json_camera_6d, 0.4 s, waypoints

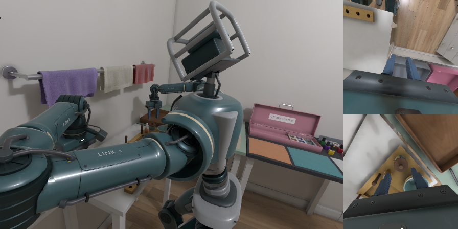R -136 18 1224, -11 93 35, 80 -13 59, 55. L -297 169 541, -11 92 36, -38 30 -88, 30. Base. Camera 586, 10 -93 -36
{"right": {"position": [-0.136, 0.018, 1.224], "rotation": [-0.594, -0.344, 0.727, 0.798, -0.133, 0.588], "gripper": 0.055}, "left": {"position": [-0.297, 0.169, 0.541], "rotation": [0.919, 0.235, -0.316, -0.378, 0.299, -0.876], "gripper": 0.030}, "base": [0.000, 0.000, 0.000]}

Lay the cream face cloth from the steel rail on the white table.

{"right": {"position": [-0.099, -0.007, 1.122], "rotation": [-0.393, -0.363, 0.845, 0.914, -0.048, 0.404], "gripper": 0.055}, "left": {"position": [-0.297, 0.162, 0.538], "rotation": [0.919, 0.235, -0.317, -0.378, 0.299, -0.876], "gripper": 0.030}, "base": [0.000, 0.000, 0.000]}
